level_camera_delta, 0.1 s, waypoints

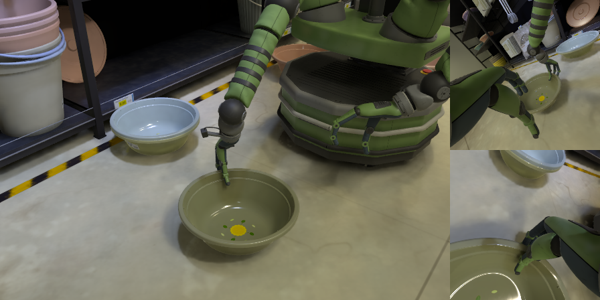R -6 801 1125, 8 94 -33, -23 34 91, 18, tips 15 16 146, 23 46 144, 6 52 143. L 336 596 989, -35 94 0, 94 35 -2, 80, tips 15 6 144, 23 -88 144, 6 -88 144. Camera 892, -1 52 85, 100 1 0

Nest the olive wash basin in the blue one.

R500494500501501500497t500500500i500499500m501496500 L500500499500499499499t500500500i500499500m500500500
